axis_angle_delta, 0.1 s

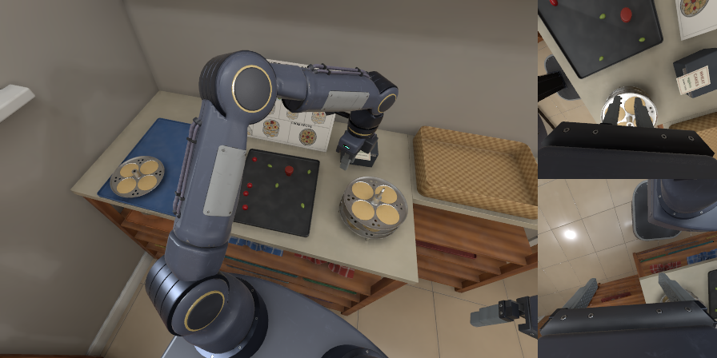R 243 -315 266, 0 0 -100, 0 100 0, 110. L 537 39 203, 0 0 -100, 97 -25 1, 24. Base. Head 27 54. Camera 37 32 739, 52 27 -81, 45 -89 0

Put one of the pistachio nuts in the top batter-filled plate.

right position: 0.0 0.0 0.0; rotation: -0.76 -0.65 -0.03 0.1
left position: 0.6 6.4 -1.5; rotation: 0.02 0.04 1.00 1.5
